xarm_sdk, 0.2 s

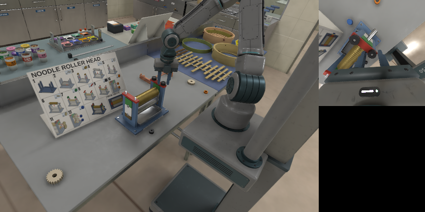R 427 15 193, 0 0 -100, -68 -74 0, 36. Base. Camera -50 713 717, 44 -64 -63, -76 -64 12
arm.set_servo_cartesian([426.5, 14.7, 193.2, 180.0, -0.2, -42.6])
arm.set_gripper_position(279)
base.move(0.0, 0.0, 0.0)

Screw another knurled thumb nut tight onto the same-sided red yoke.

arm.set_servo_cartesian([426.5, 14.9, 193.0, 180.0, -0.2, -16.1])
base.move(-0.1, 0.0, 0.0)
